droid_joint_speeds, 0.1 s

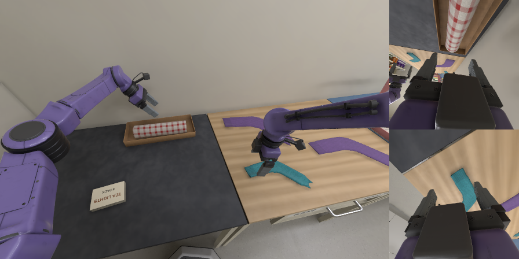R joints 152 16 13 115 -16 -51 -50, 458 -220 117, 0 0 -100, 100 -1 0, 94. L joints 98 34 77 45 106 89 -96, 689 237 172, 14 -55 -82, 97 26 0, 78. Torso joints 699. Base. Head 4 46. Camera 131 6 617, 69 5 -72, 7 -100 0

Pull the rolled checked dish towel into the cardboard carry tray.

done
